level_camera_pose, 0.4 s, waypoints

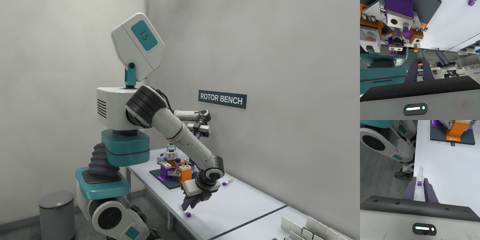R 48 489 815, -27 82 50, 88 0 47, 25. L 57 369 1146, -38 59 -71, 88 0 -47, 15. Base. Camera 1232, 1 18 98, 100 -3 0
R512622454473582550588500547025 L514592537462559429588500453015 B500500500

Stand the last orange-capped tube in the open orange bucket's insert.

R512629454473582550588500547025 L514598536462559429588500453012
